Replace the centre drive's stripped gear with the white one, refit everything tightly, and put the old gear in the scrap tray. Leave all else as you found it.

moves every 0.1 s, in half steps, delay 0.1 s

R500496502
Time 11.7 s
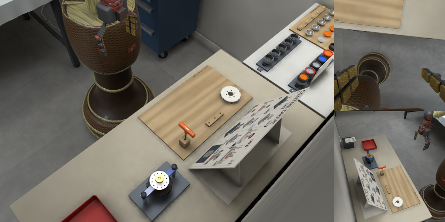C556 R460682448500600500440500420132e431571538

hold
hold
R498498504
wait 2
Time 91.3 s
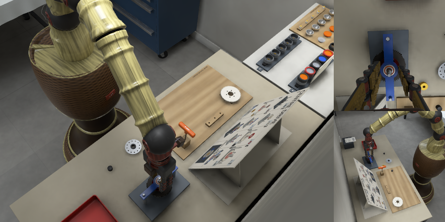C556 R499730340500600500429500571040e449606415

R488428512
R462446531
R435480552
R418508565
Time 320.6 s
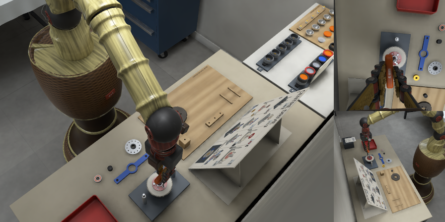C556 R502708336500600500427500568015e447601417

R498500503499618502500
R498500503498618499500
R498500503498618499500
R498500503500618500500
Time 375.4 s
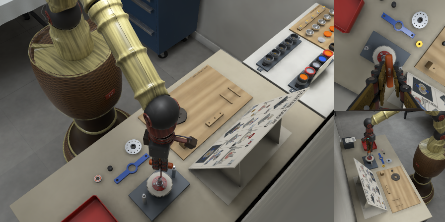C556 R500707344500600500539500592015e445596423

R499500502500532500500
hold
hold
R498490503498490499500
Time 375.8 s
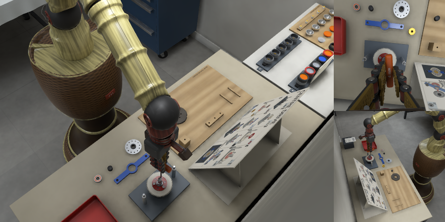C556 R500707344499600500560500580015e446597423

R498484503498474499500
R498484503500438500500
R499488502500404500500
R498496503502386501500
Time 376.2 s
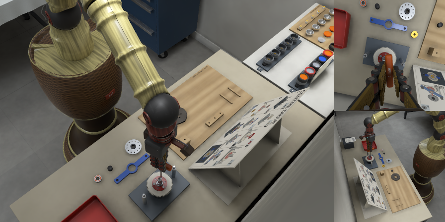C556 R500706344500600500533500594015e445596424

R499498502502382501500
R501498503502380501500
R500496504500380500500
R498496503500382500500
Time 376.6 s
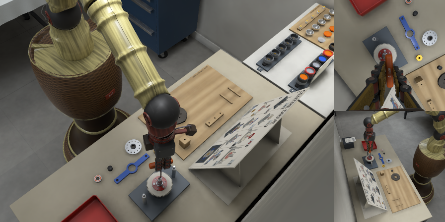C556 R500706344499600500452499588015e445596423

R498496503500382500500
R499496502502380501500
R499496502502380501500
R499498502500380500500
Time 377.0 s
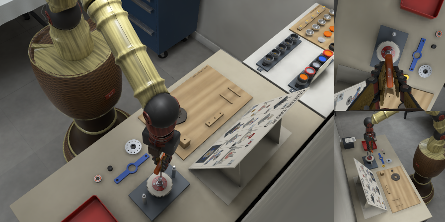C556 R500706344500600500406500533015e445596423

R498498503500380500500
R498496503500380500500
R498496503502380501500
R499496502502380501500
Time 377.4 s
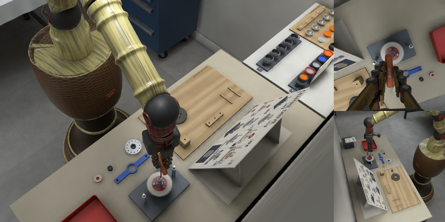C556 R500706344500600500419500442015e445596423

R501498503500380500500
R501496503500382500500
R498496503500382500500
R498496503500380500500
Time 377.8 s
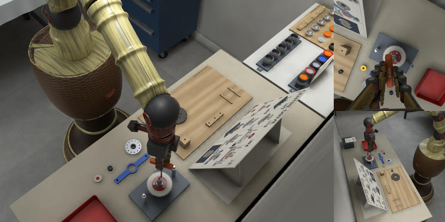C556 R500706344499600500489500401015e445596423

R498496503500380500500
R499498502500380500500
R499496502500380500500
R499498502500380500500
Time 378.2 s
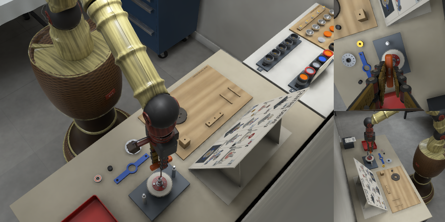C556 R500706344500600500559500419015e445596423

R501496503500386500500
R500498504500410500500
R500498504500440500500
R498502503500470500500
